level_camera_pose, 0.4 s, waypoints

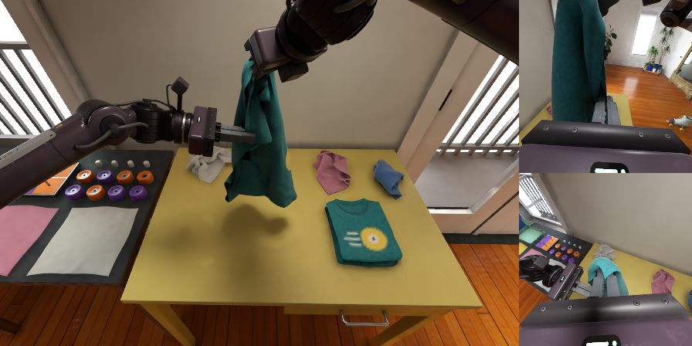R 5 193 458, -37 64 67, 87 0 49, 4. L -22 324 432, 98 21 7, 7 0 -100, 2. Base. Head 0 45. Camera 1532, 0 71 70, 100 0 0
R501548365463564567587500549004 L495581358598521507507500400002 B500500500 E500500

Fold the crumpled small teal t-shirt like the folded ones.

L493583358598521507507500400000
